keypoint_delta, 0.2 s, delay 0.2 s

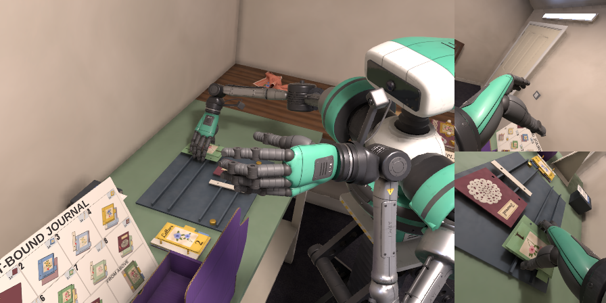R -9 945 1421, 4 99 15, -36 15 -92, 96, tips 15 21 127, 21 132 105, 5 131 108, -13 131 104, -30 124 84. L 50 370 564, -89 11 44, 45 22 86, 96, tips 15 12 123, 21 -106 124, 4 -106 125, -13 -107 122, -28 -104 102. Base. Camera 979, 3 56 83, 100 -6 0

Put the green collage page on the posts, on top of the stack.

R510461433452491513457493544t500504500i500498502m500499501l500500501 L500500500
